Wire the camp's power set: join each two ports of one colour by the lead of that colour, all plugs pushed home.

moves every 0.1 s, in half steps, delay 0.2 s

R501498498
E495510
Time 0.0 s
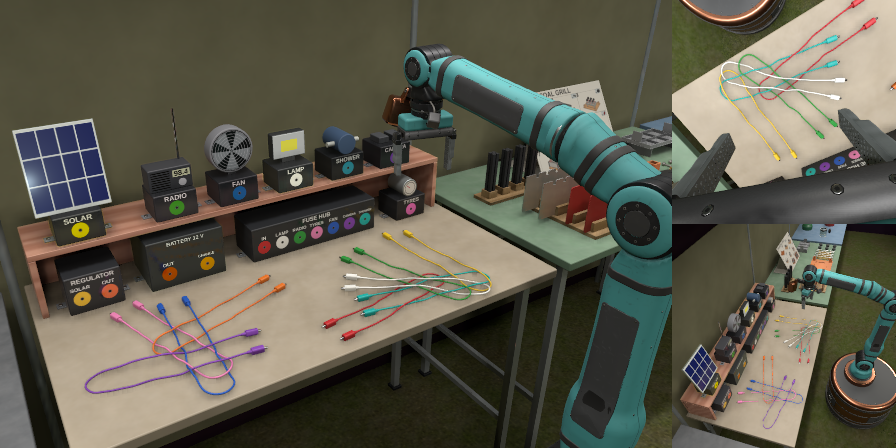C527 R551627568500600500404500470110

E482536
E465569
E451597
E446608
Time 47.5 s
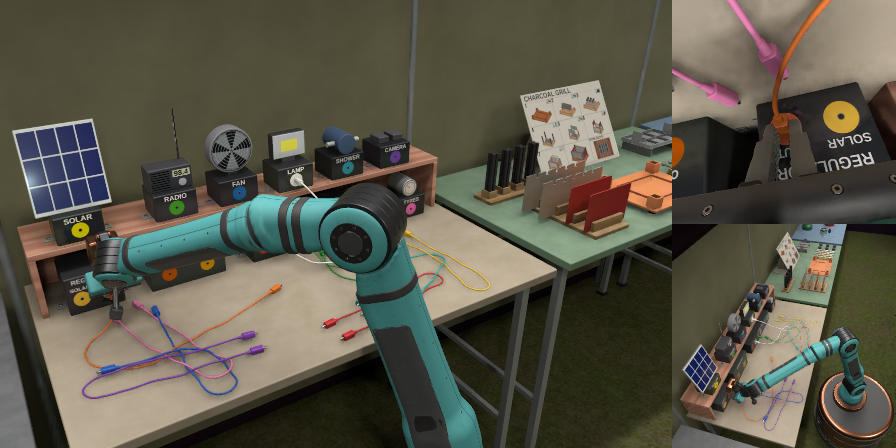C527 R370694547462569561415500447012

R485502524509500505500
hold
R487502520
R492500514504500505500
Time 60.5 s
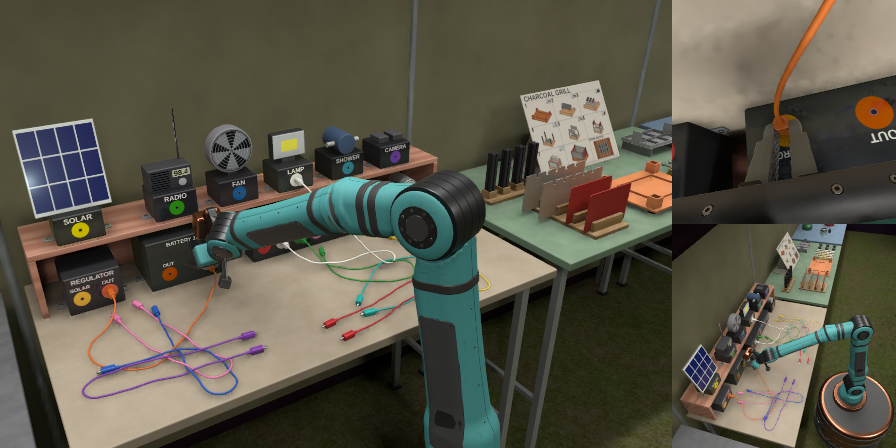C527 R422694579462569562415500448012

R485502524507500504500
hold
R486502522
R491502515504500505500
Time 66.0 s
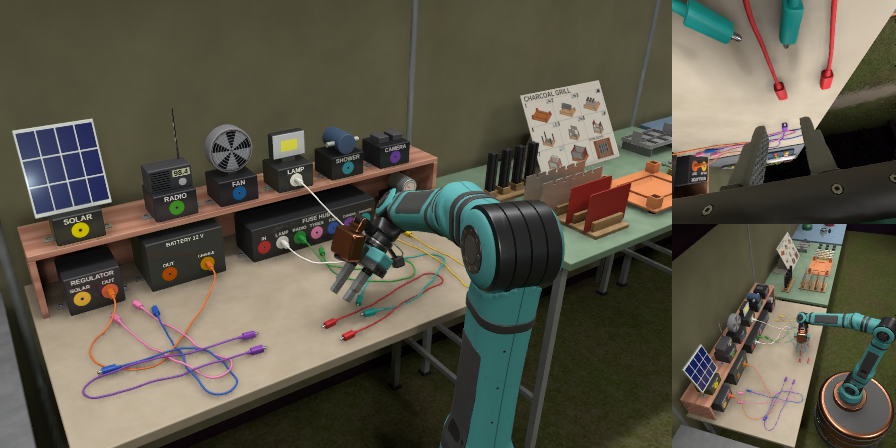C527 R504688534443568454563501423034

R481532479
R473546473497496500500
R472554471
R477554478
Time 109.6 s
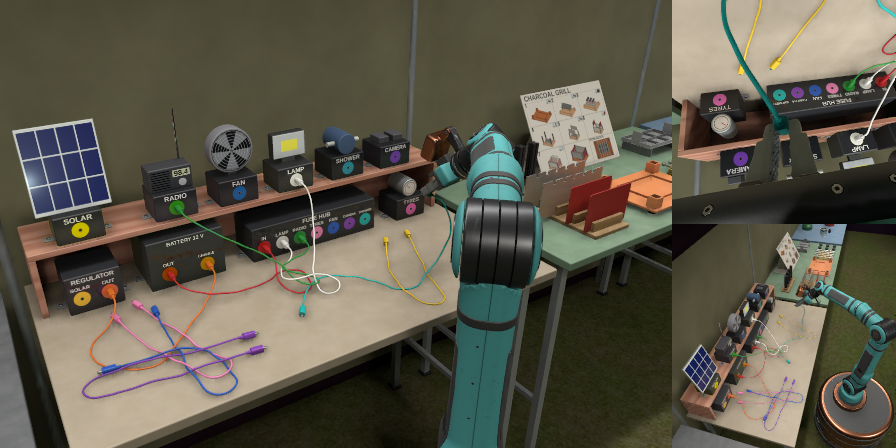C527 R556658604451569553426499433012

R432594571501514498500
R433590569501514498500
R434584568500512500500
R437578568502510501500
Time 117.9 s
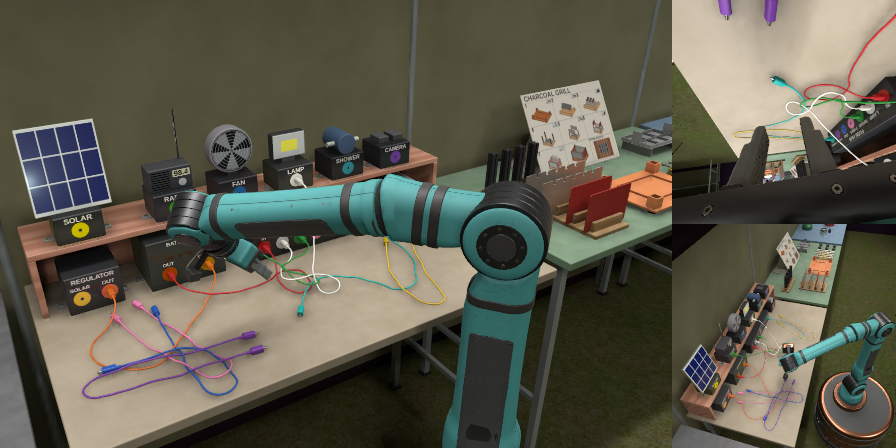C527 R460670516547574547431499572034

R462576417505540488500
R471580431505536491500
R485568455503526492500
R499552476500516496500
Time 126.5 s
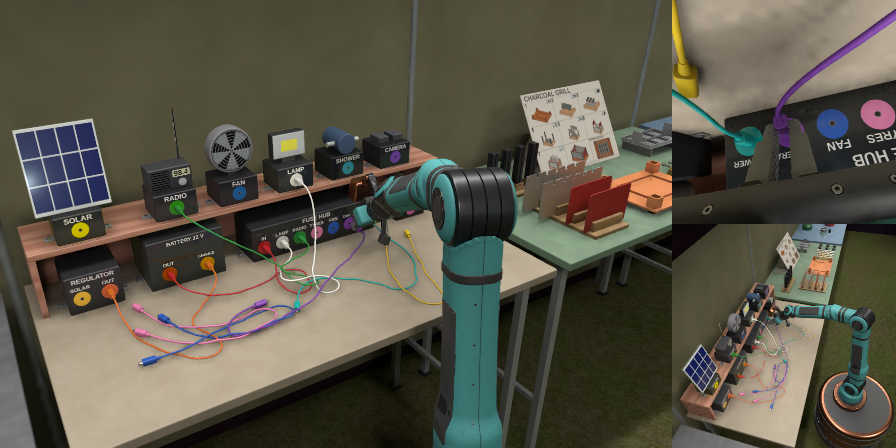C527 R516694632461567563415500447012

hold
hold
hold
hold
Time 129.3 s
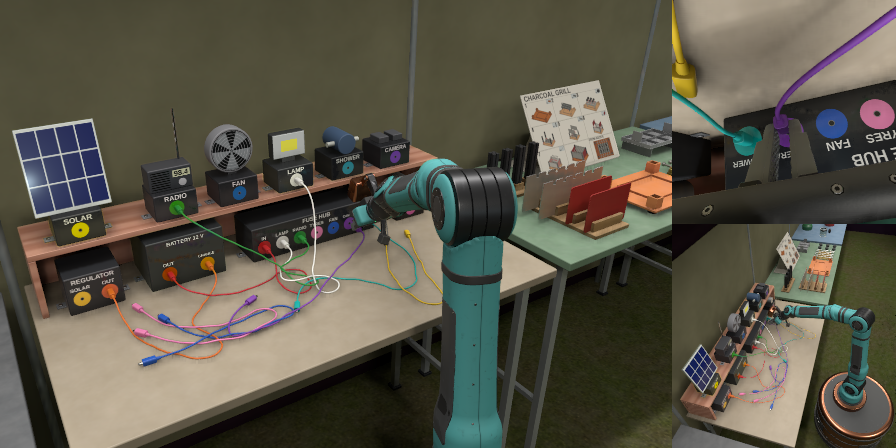C527 R515694632461567563415500447012

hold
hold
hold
R494498506
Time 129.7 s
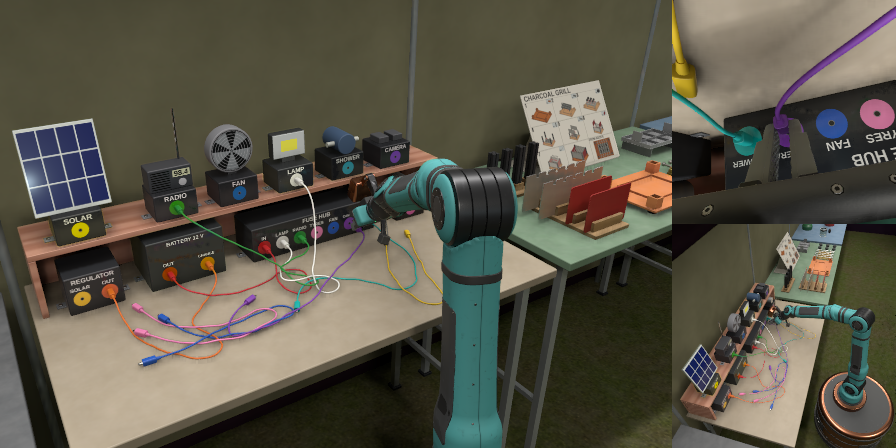C527 R515694632461567563415500447012

R490498513500498500500
R487498518
R486498519
R486498519
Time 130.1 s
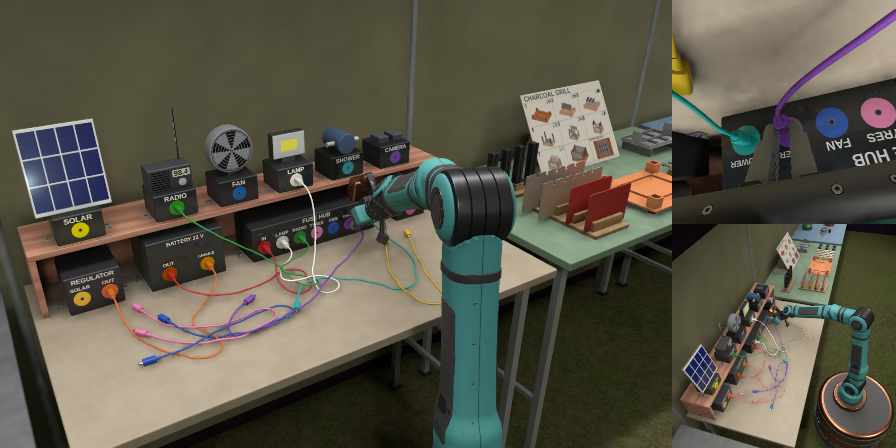C527 R514694634460567563415500447012

R484496521502500501500
R485498524505500503500
R483502527508500503500
R484502525
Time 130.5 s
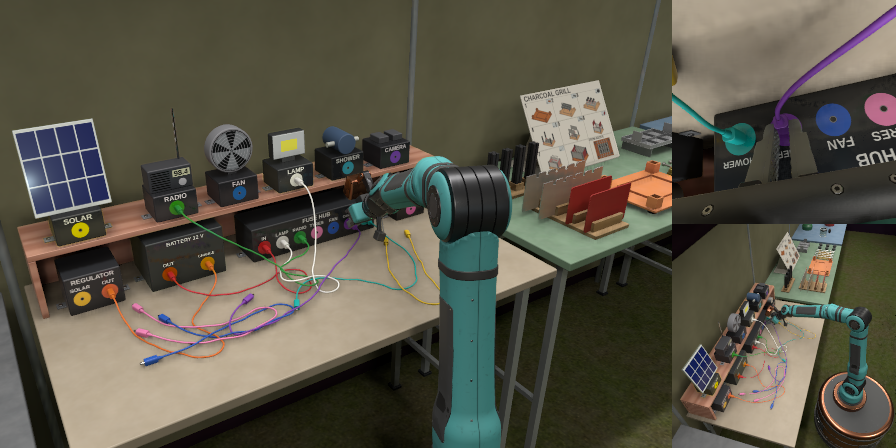C527 R512694637460567562416500447012

R485502524508502503500
hold
R486502522
R491500514505500503500
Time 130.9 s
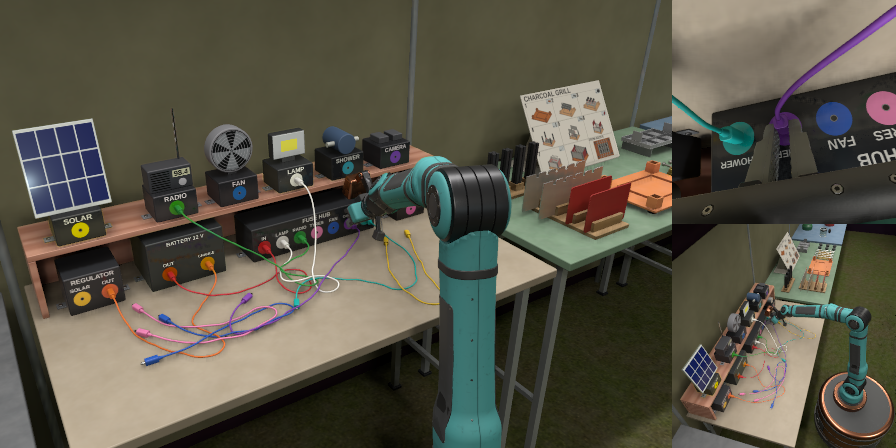C527 R512694637460567563416500446012

R497500505502500501500
R500498500
R502498497500502500500
hold
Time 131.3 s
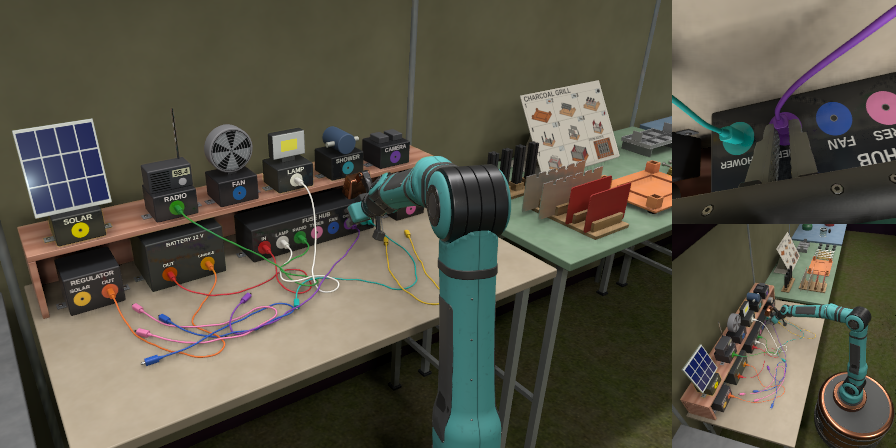C527 R512694637460567562416500446012

hold
hold
hold
R502498497500500500516
hold
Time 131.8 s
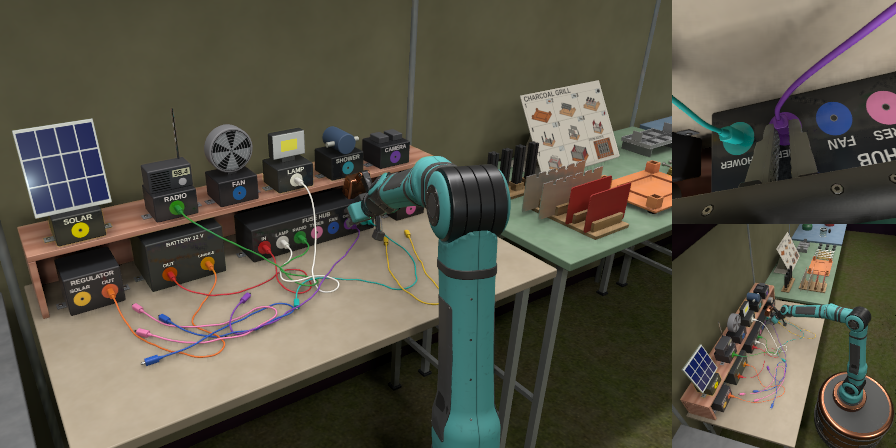C527 R512694637460567563415500447012

hold
R499496497
R502492494
R507486485
R517476473
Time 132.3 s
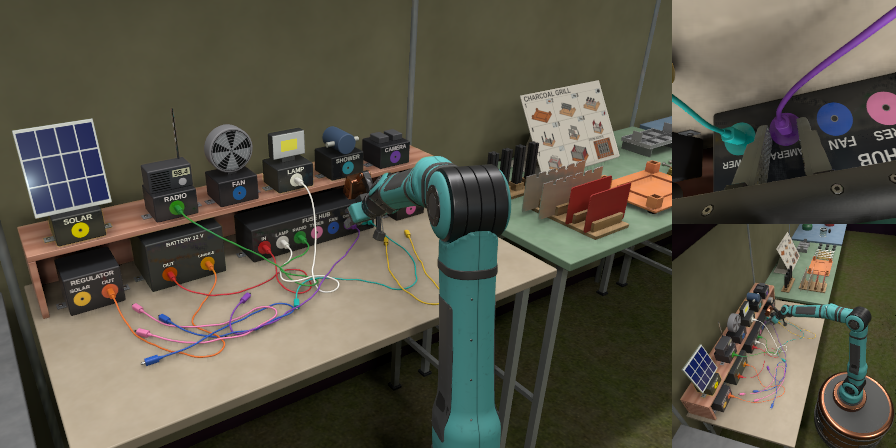C527 R512694637460567562415500447028

R531462458501502498500
R548450450501506498506
R567444453500512500500
R586446466500522500500
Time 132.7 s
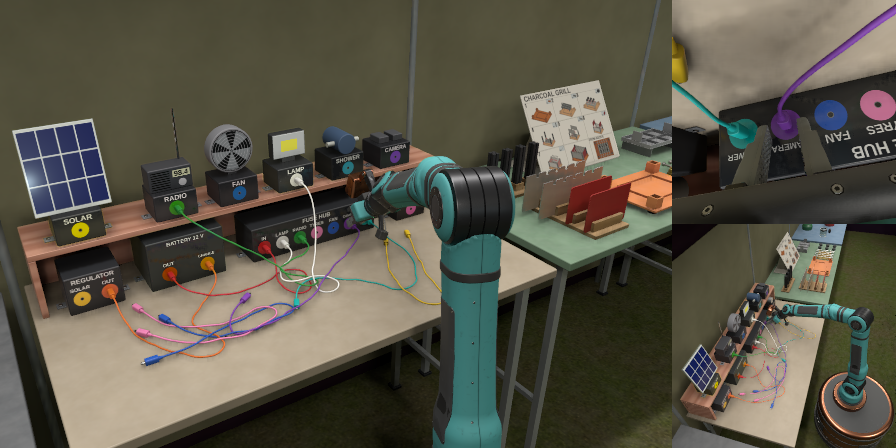C527 R517689631461567563415500448034

R603454482498532499500
R615466494498538499500
R623478502498542499500
R618500508498542499500
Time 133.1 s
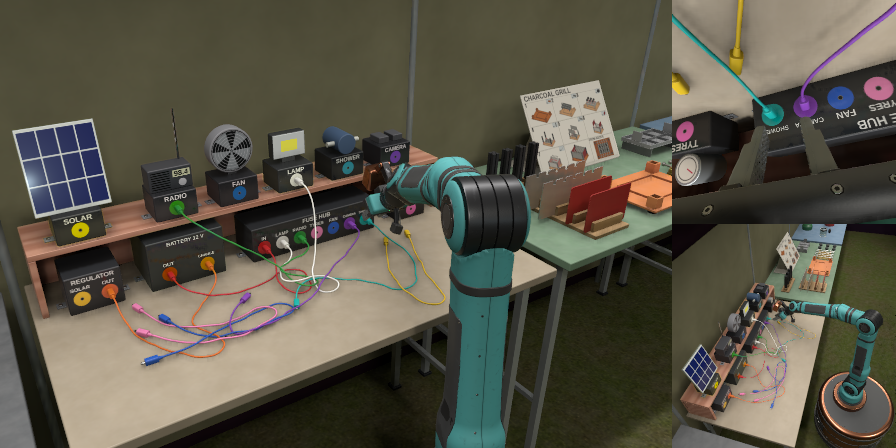C527 R533681627472568568408500462034

R603524515499538497500
R576540519501528498500
R543542518500516498500
R520532512
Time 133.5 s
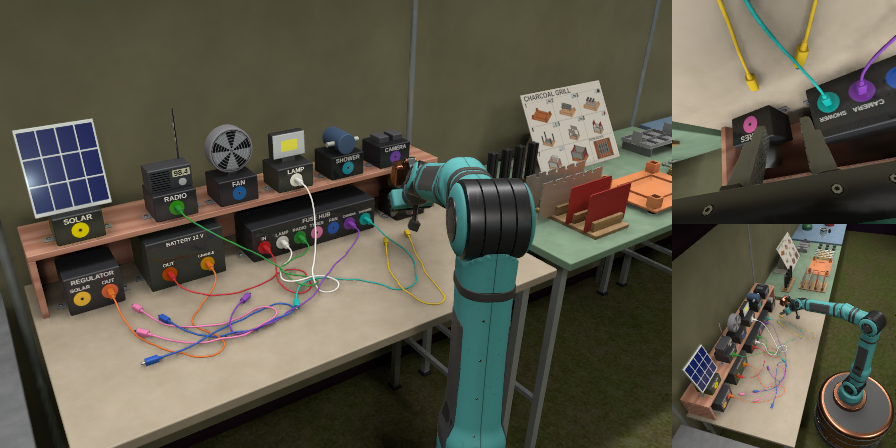C527 R551684629487568572402500482034

R505518505500504500500
hold
hold
hold
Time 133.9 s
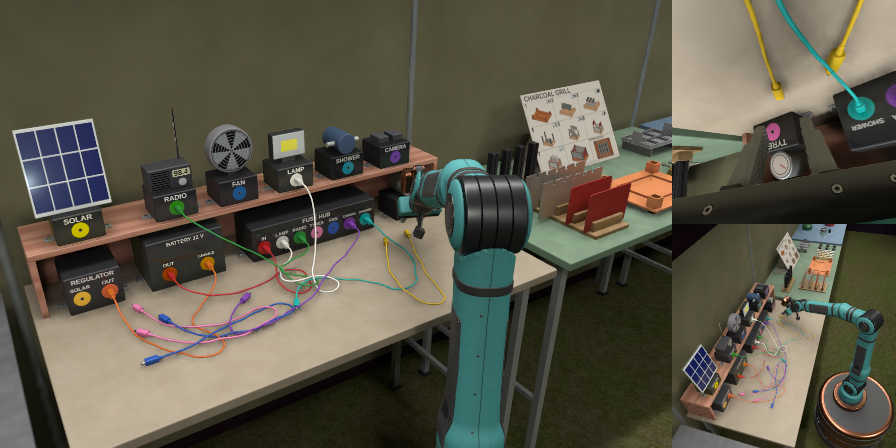C527 R553688631489568572401500486034

R499504504
R498512514502500500500
R498530528
R497544536504500501500
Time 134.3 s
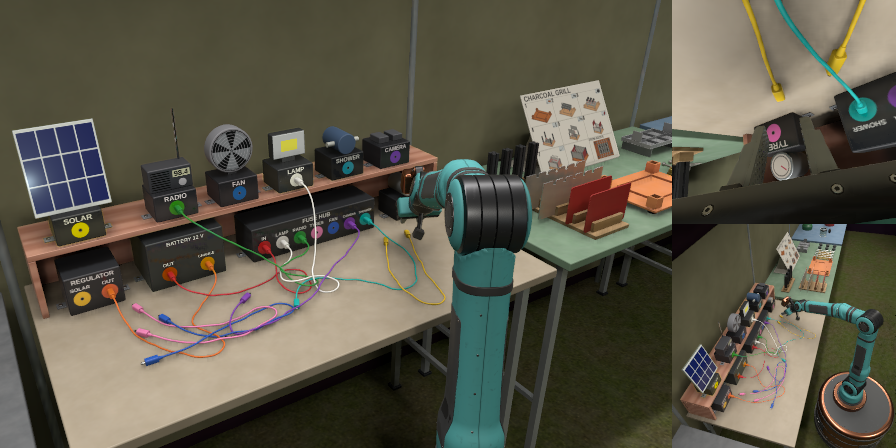C527 R553689632490568572401500486034

R497554536
R498552528
R498544516
R499532506
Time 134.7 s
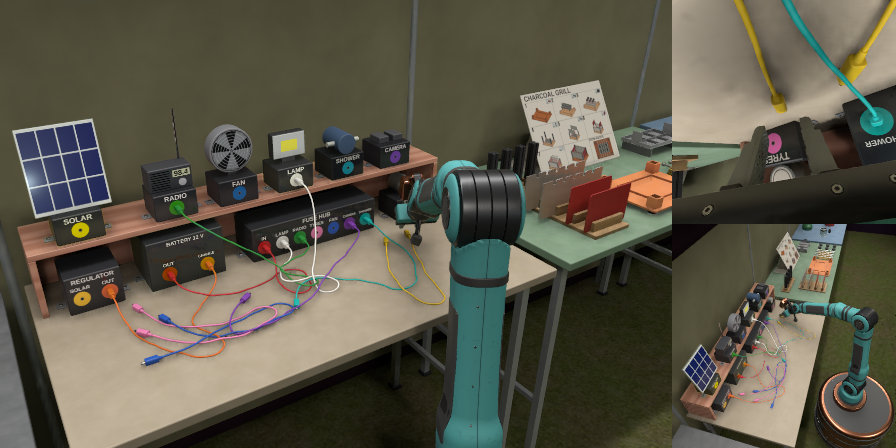C527 R553699638489567573401500486034

R500518500
hold
hold
R498498498500500500466
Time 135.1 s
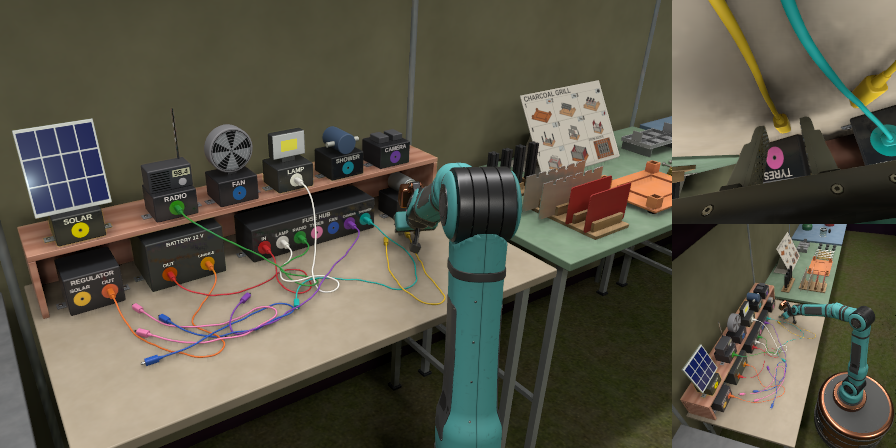C527 R553702639489567573401500486034

hold
hold
hold
hold
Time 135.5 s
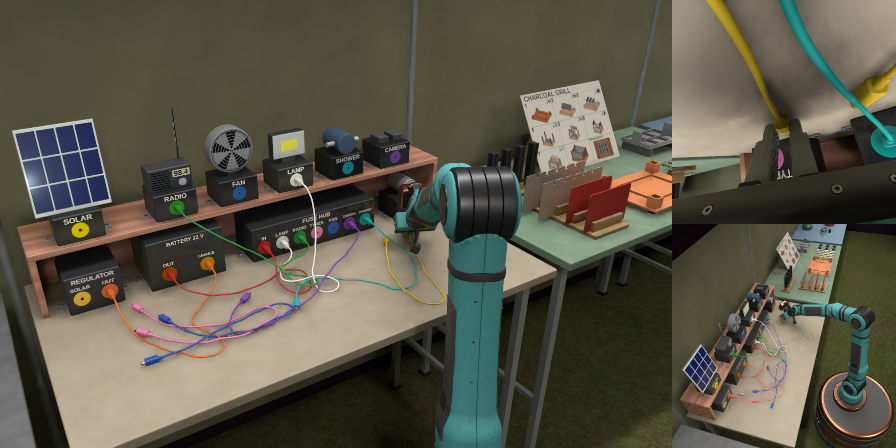C527 R552702639489567573401500486012

hold
R500482498
R500464498
R495436489
R487416478
R477404464502498498500
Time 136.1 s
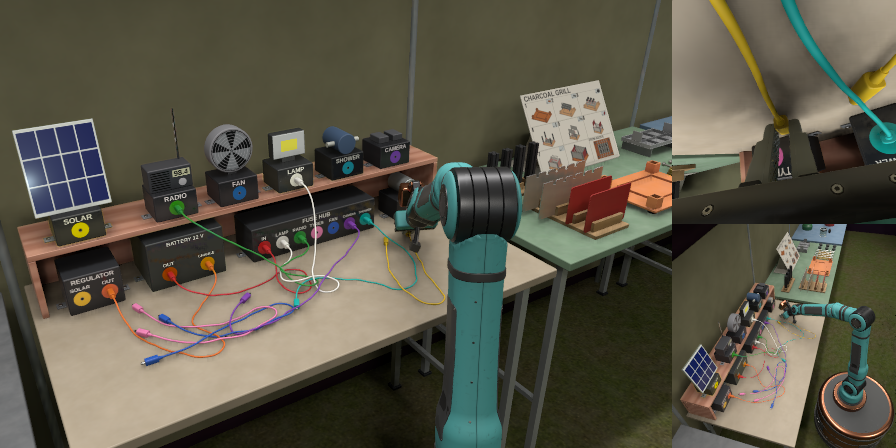C527 R552698639489567573401500486012

R471400451
R464400442500498500500
R459400435500498500500
R456400429
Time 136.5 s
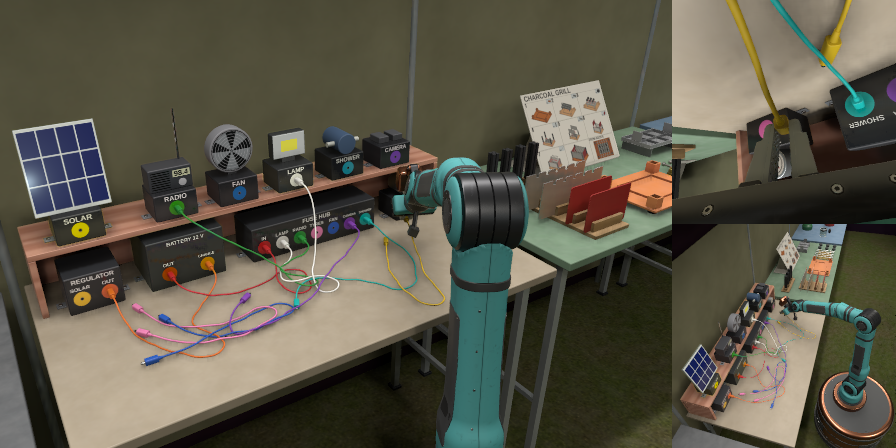C527 R549684633489567574401501485012

R455400426500498500500
R451400422
R450400419500496500500
R447398415
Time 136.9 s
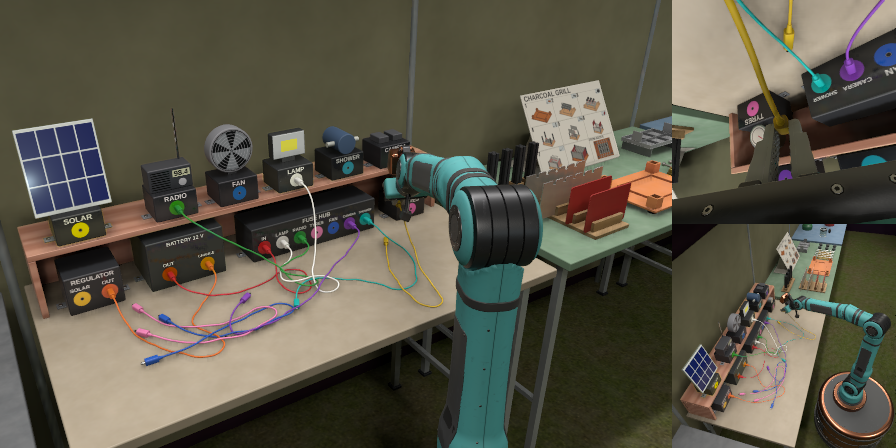C527 R540665620489567574401501484012

R445396412
R446398412500498502500
R444400411498496502500
R444400413
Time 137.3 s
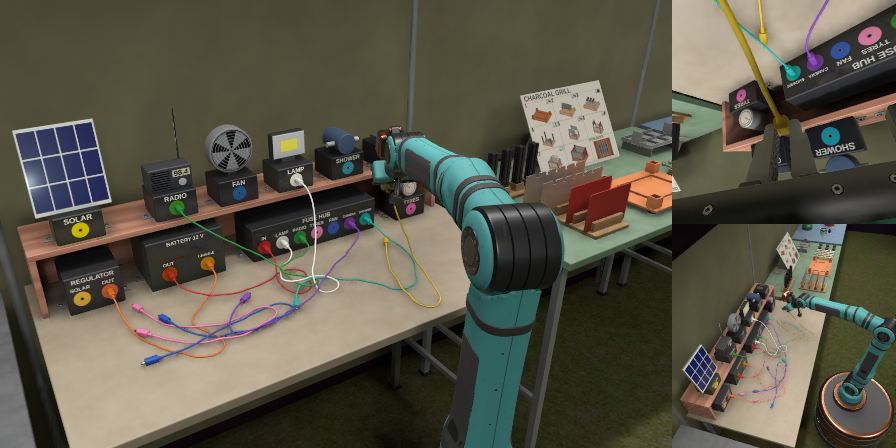C527 R532650607488567574401501483012

R444398413
R443400412500498500500
R443400412
R441402412500496500500
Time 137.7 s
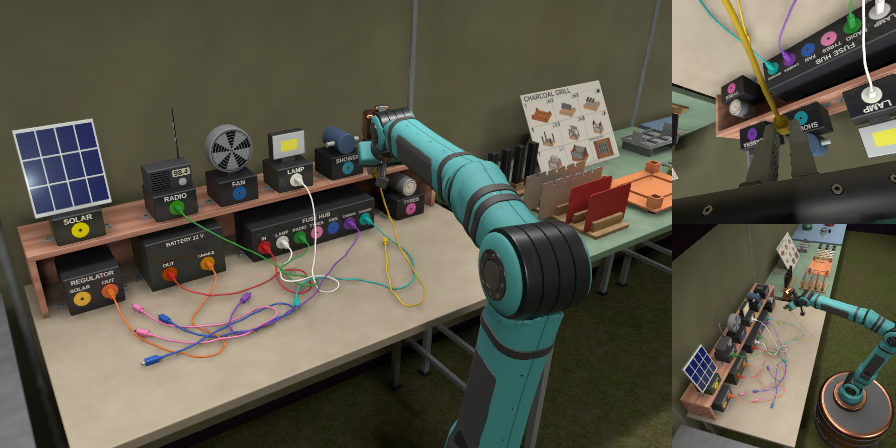C527 R523633593486567573402500482012

R442402411
R442402411500496500500
R441402410
R441404410500496500500
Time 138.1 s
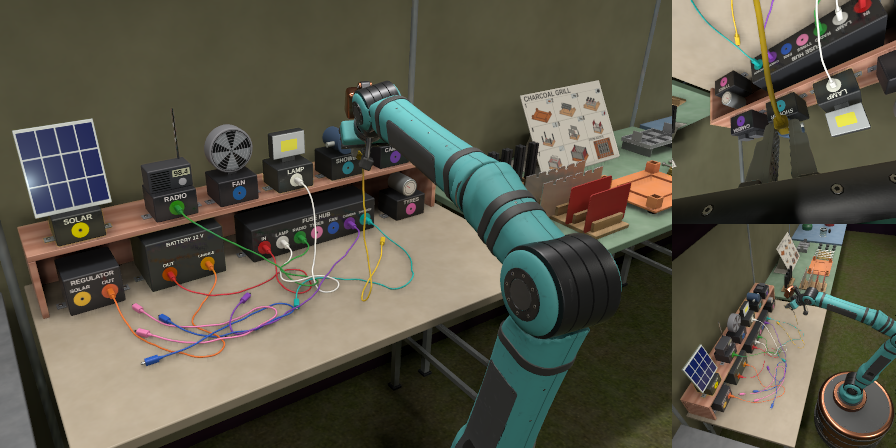C527 R513617578486567573402501480012

R439404412500496502500
R437404411500496502500
R436406410500496502500
R434408410500496500500
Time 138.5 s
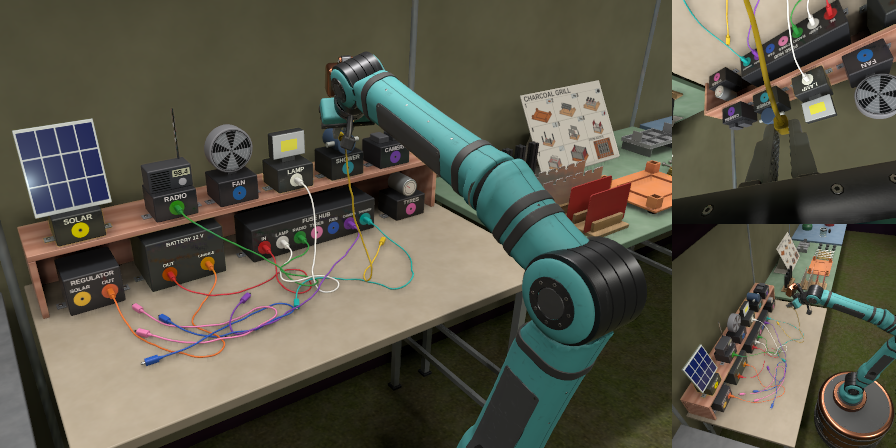C527 R501599561484567573402500478012

R434408411500496500500
R433408410500496500500
R431410410500496500500
R429412409500496500500
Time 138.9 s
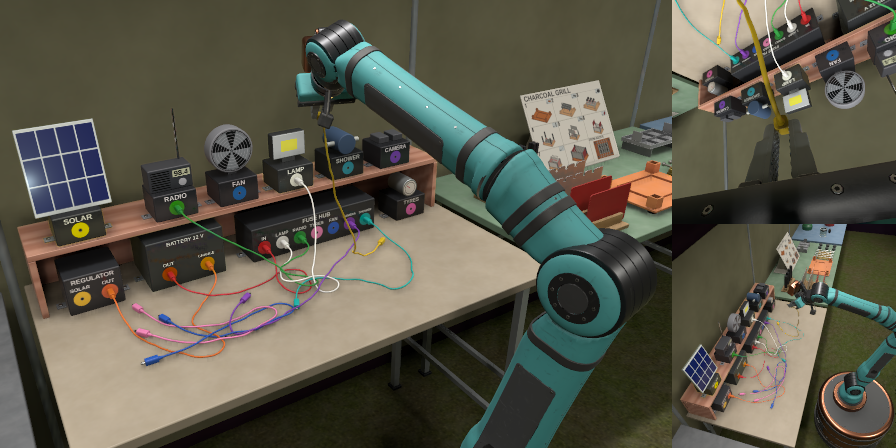C527 R491585548483567572403501477012

R426414409500496500500
R424416409500494502500
R423418408
R421420409498494501500
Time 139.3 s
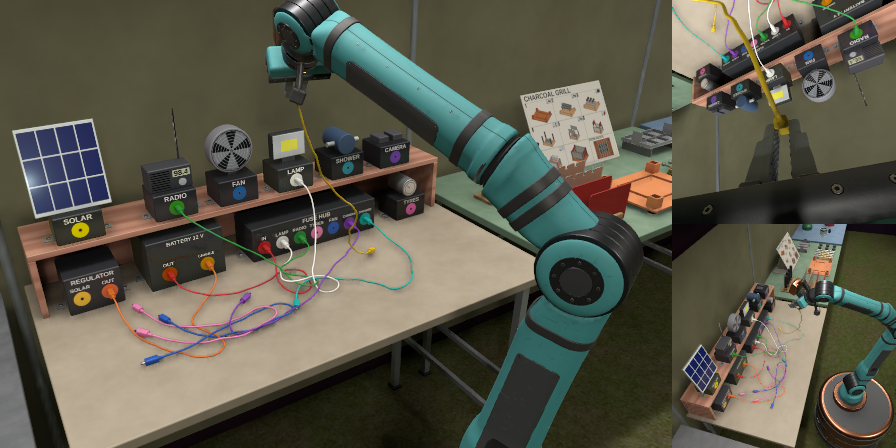C527 R480570533482567572403501475012

R417424409
R413428409500494500500
R415434413
R439454436500496500500
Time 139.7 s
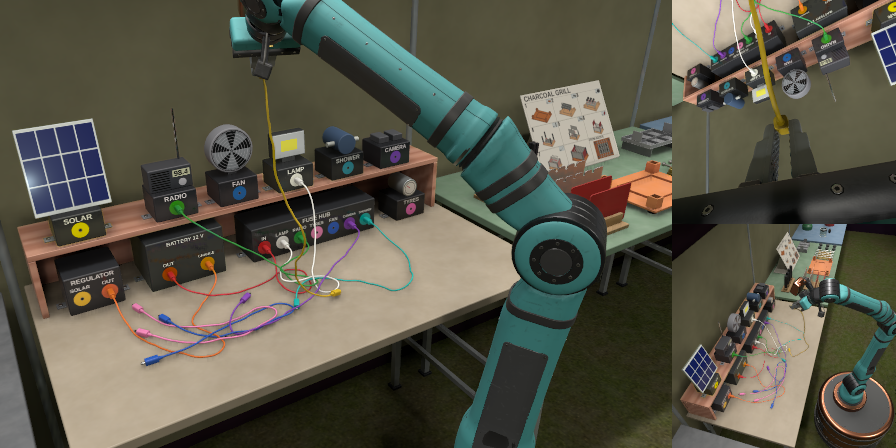C527 R464556516479567571404500472012

hold
R491492489
hold
hold
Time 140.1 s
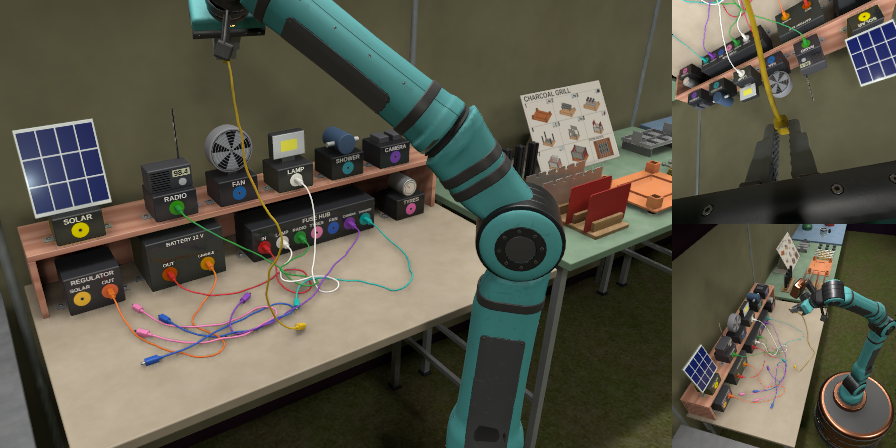C527 R457550508478567571405500470012

hold
R470480468500498500500
R439462439500496500500
R409454417501494498500
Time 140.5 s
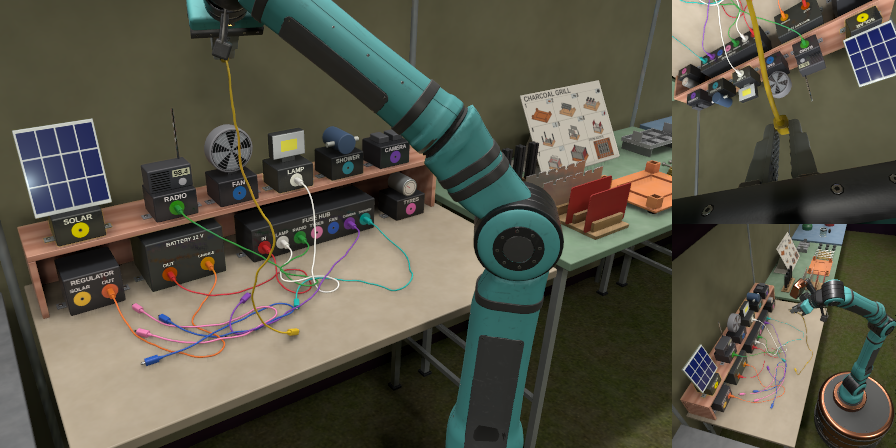C527 R456550507478567570405500470012

R394460411501494498500
R389472415500494500500
R386486419500494500500
R383506427500492500500
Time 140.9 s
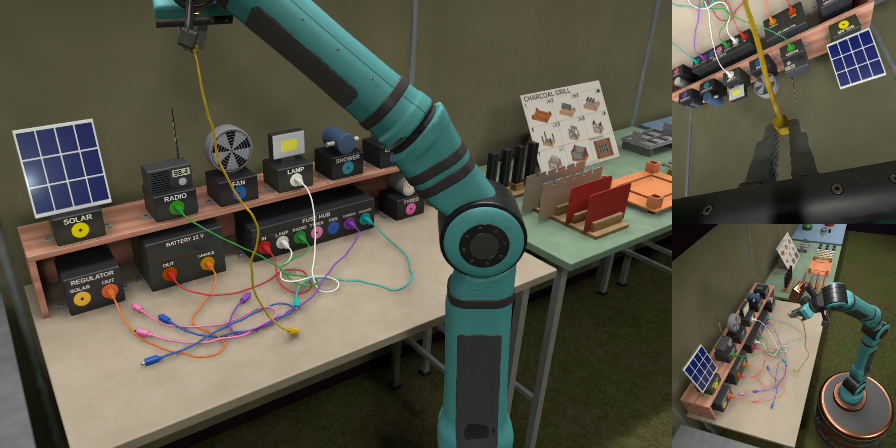C527 R441543495476567570406500467012

R383526436500492500500
R386550451500492500500
R392572464499492502500
R402590480499492502500
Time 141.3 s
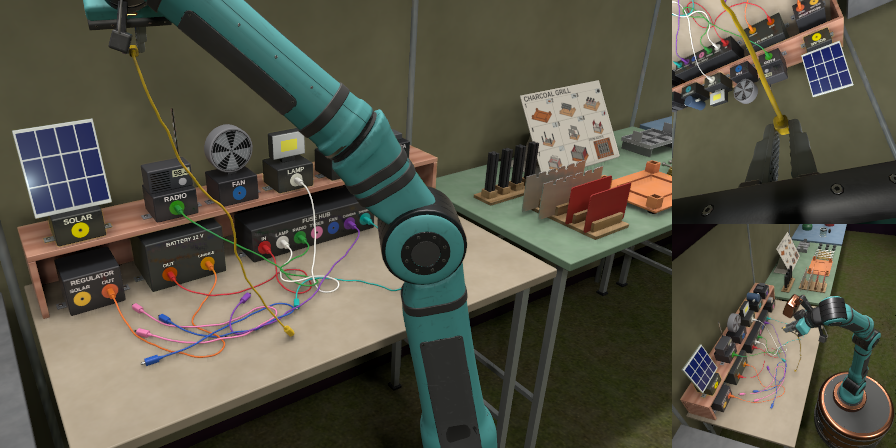C527 R418546482473567569407501463012

R411602491499492502500
R421612501500492500500
R428618510498492499500
R436622520
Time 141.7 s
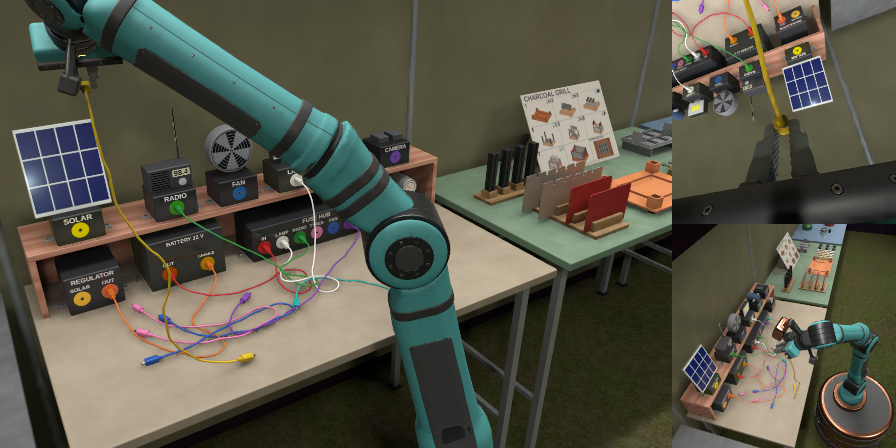C527 R402563480470567568409500459012

R444624525497494501500
R451626530499494502500
R456626532
R459626533500494500500
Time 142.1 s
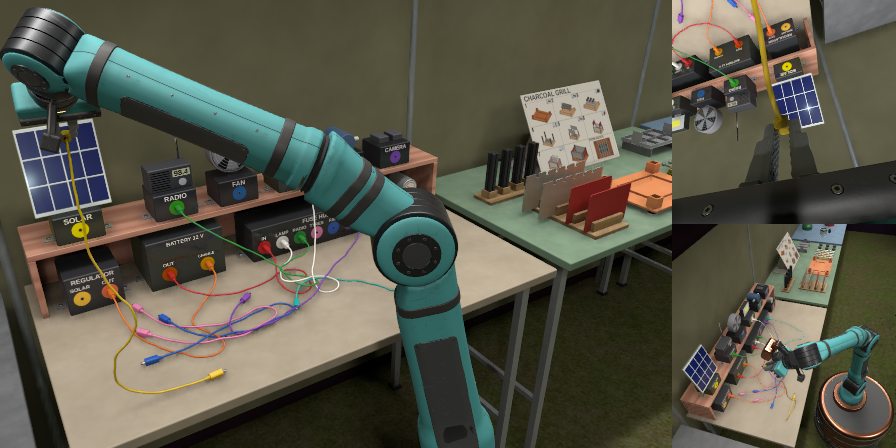C527 R392582483468568566410501456012

R462628537
R464626540500496500500
R467626542499496502500
R471628543499496502500
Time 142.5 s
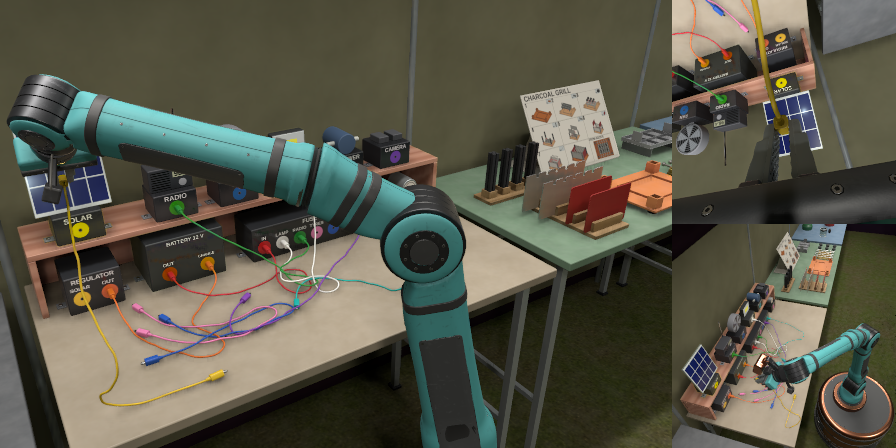C527 R385604490466568565411501454012

R472628544500496500500
R474628545500496500500
R474628547500496500500
R476628548
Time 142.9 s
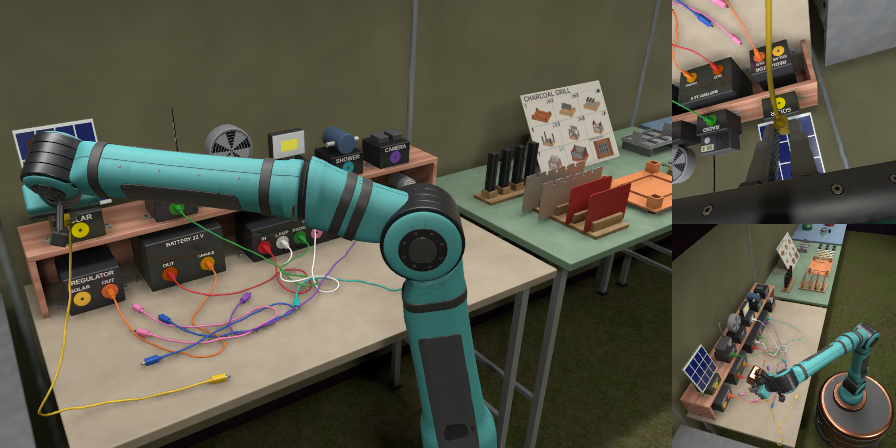C527 R379626497465568565412500452012

R477626549500496500500
R480624548
R479622548500496500500
R480618551
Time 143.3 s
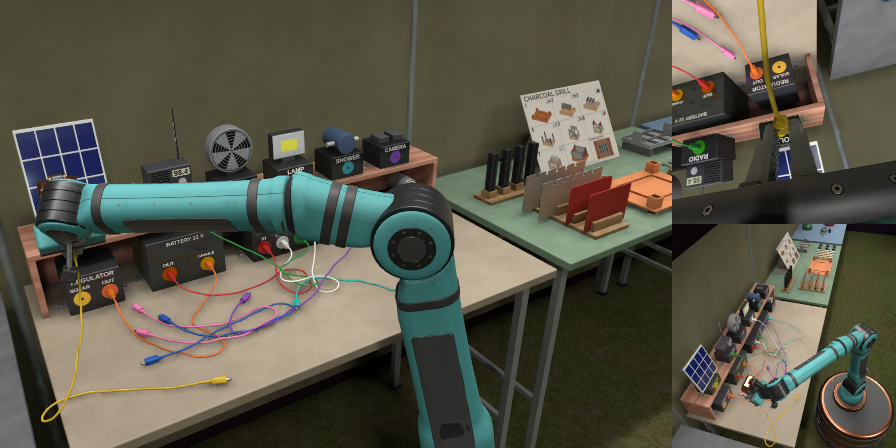C527 R374648506463568564413500450012

R478616550500496500500
R478610552
R477604551
R475596553500498500500
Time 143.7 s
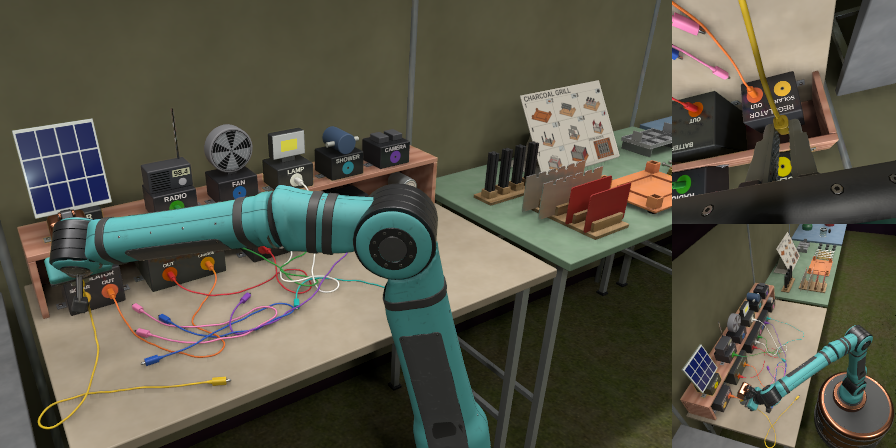C527 R370671516462568563414500448012

R474588554
R470576557
R469562558
R470542552
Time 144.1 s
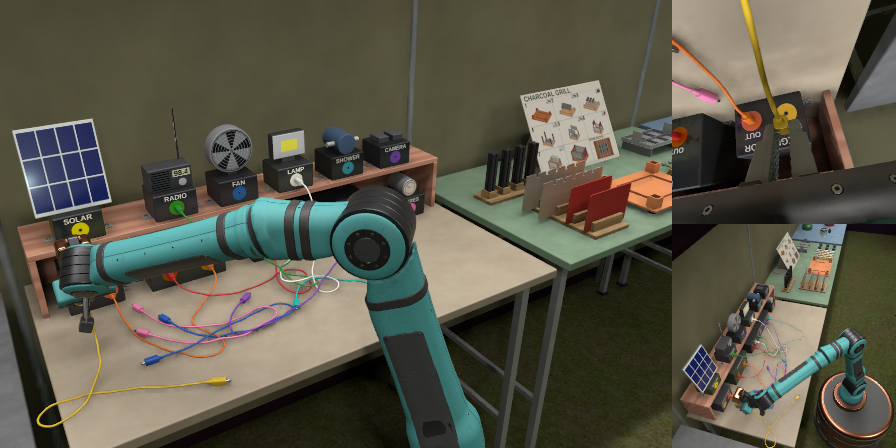C527 R365686524462568563415501448012

R477524542
R486508527
hold
hold
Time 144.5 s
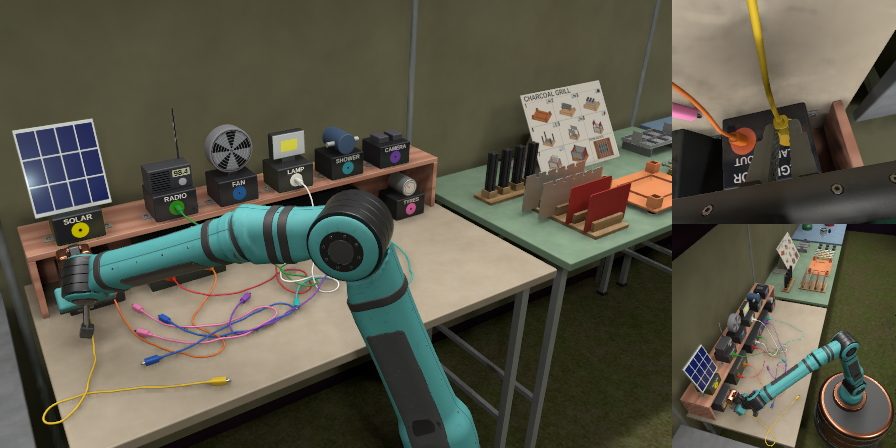C527 R360694533462568562415500448012

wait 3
R503496499
hold
hold
R500496507499498502500
R496498514
R493498519
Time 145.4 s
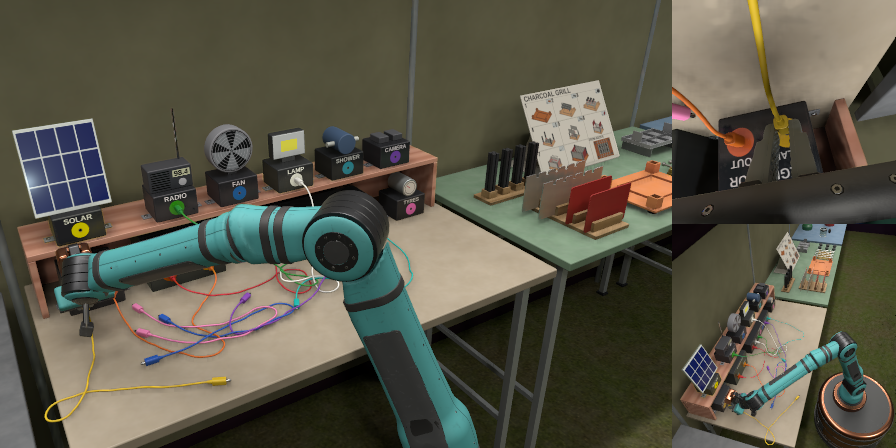C527 R360694534462568563415500448012

R490498520
R489496521
R488496523502500501500
R487498525505500503500
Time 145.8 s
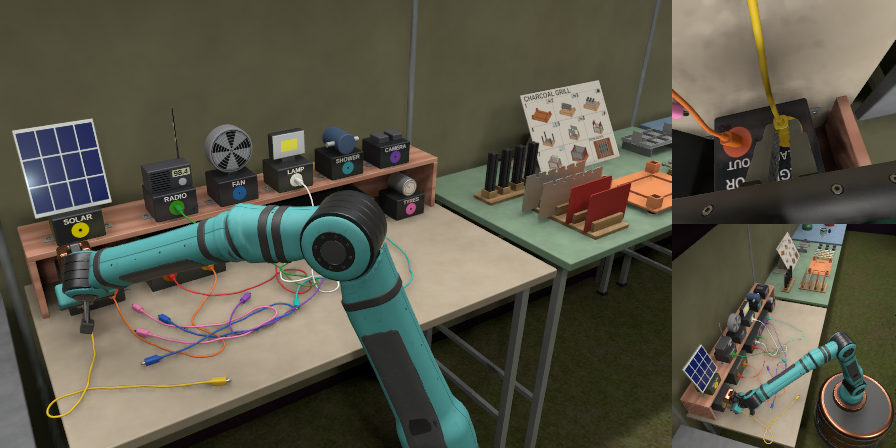C527 R358694537461568562415500447012

R485502528507500504500
R487502525
R488502523507500504500
hold
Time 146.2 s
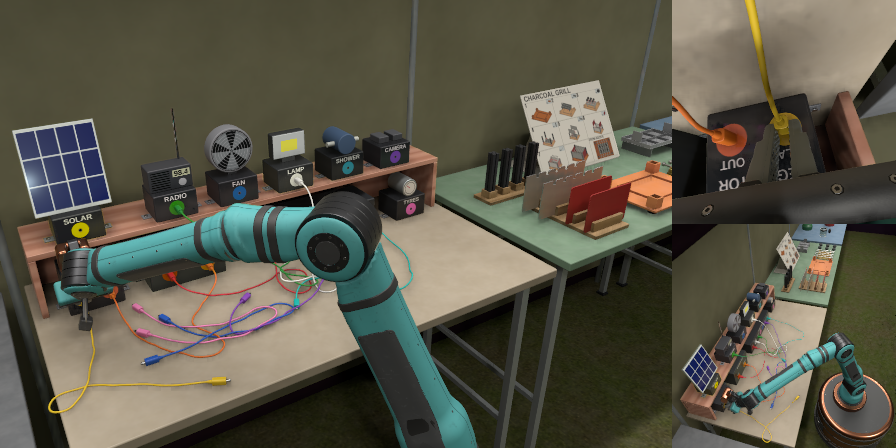C527 R357694539461568562415500447012

R487502520
R493500512504500505500
R500498504501500503500
R503496499499500502500
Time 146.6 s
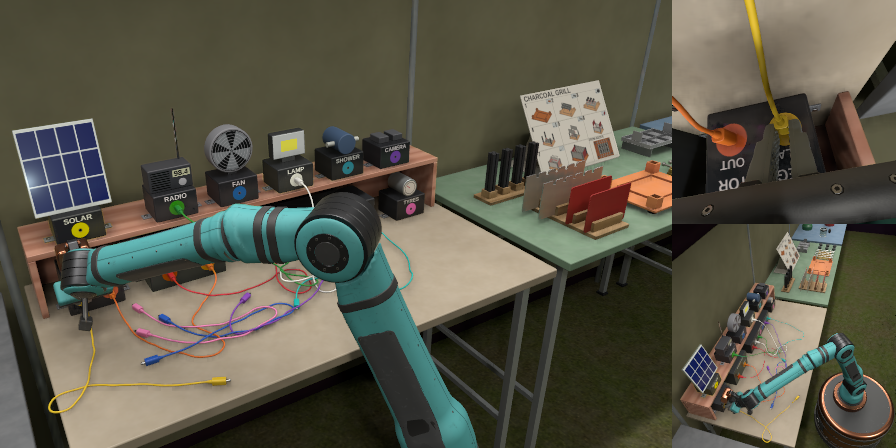C527 R357694539461568562415500447012

R506496499500500500500
R506496499
R506496499
hold
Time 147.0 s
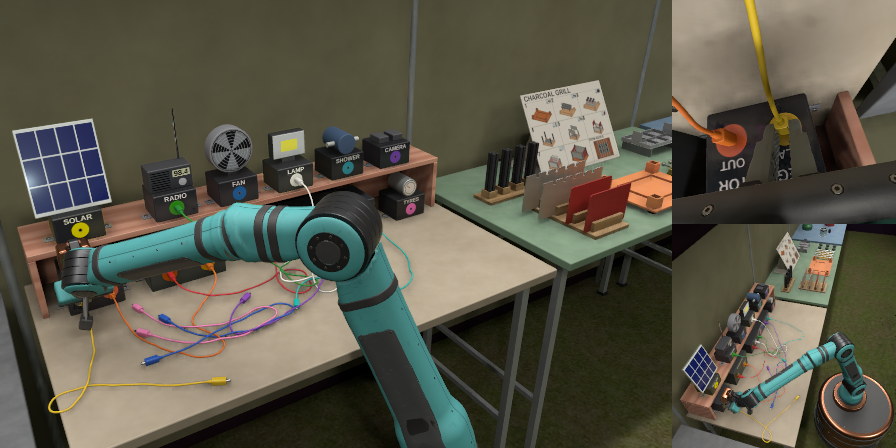C527 R357694539460568561416499446012

hold
R506496499500502500516
hold
hold
hold
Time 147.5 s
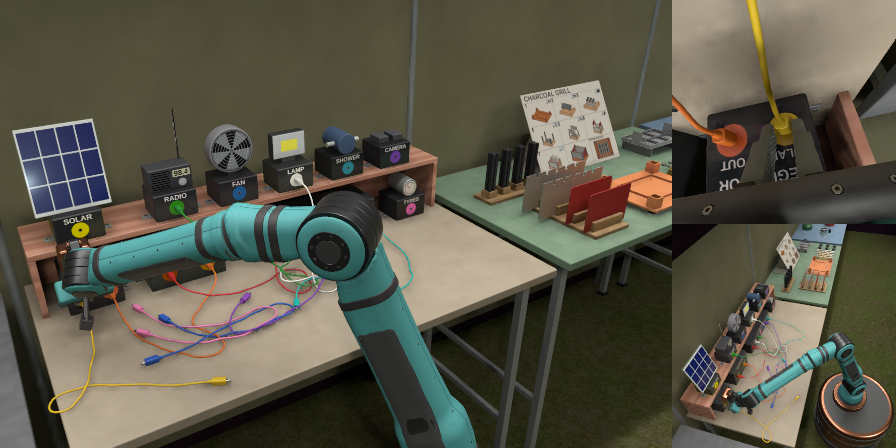C527 R357694539460568562415499447028

R504492493
R511484483
R526470469498498499500
R545458458498494499500
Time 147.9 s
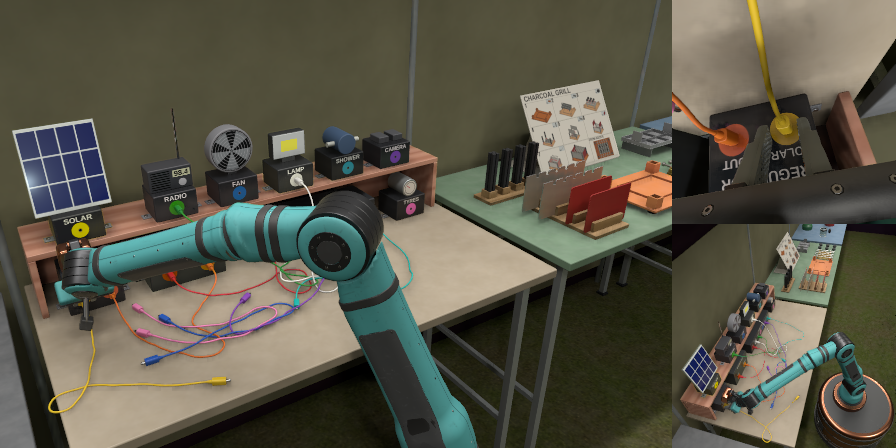C527 R358693538461568562415499447028

R566448452497488498500
R582446453495482497500
R591446457492478494506
R598448462490474493500
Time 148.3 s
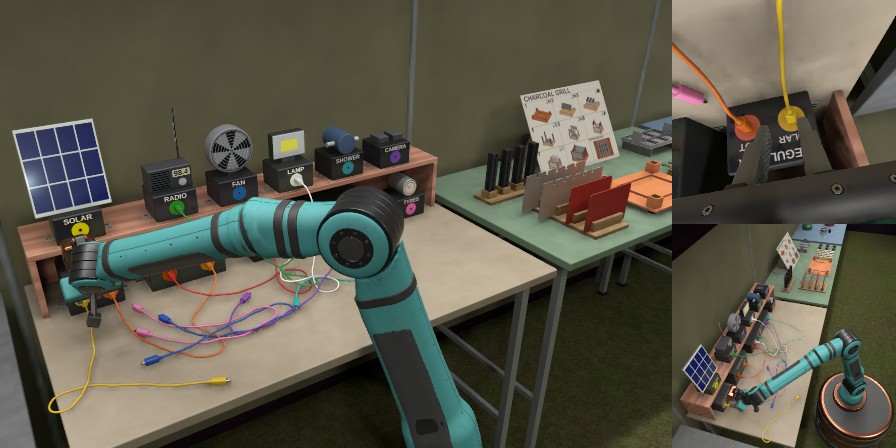C527 R367686531458570558419499442028

R605448464492472491500
R610448464492468491500
R614446465491466489500
R619446468490466490500
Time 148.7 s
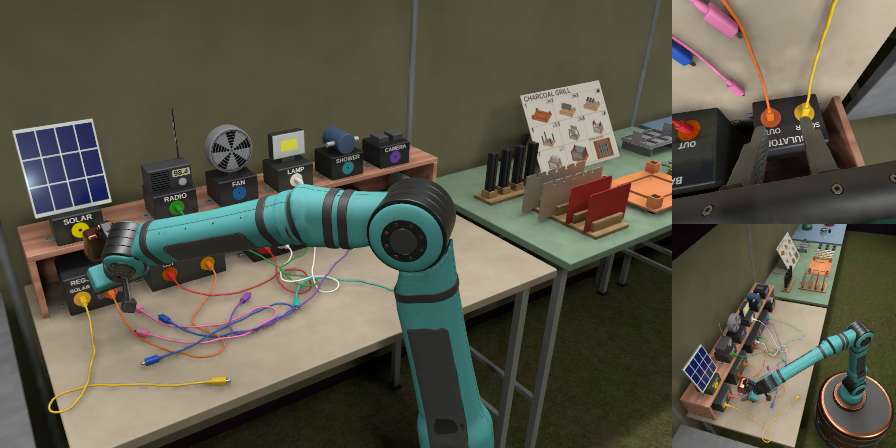C527 R386677524452575546431500428034

R622446467489464488500
R627448468490464488500
R626446468490462487500
R629446470493462486500
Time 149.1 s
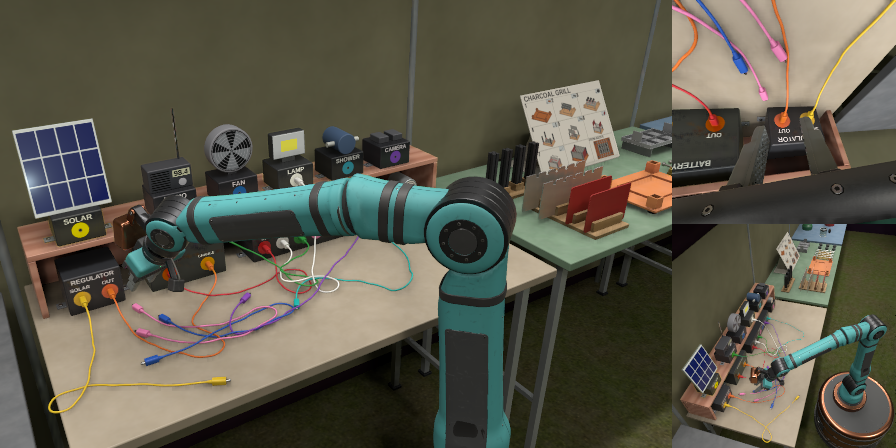C527 R404669519449580533445500417034

R628446469494460485500
R630446469494460485500
R630448468495460485500
R632446470496460484500
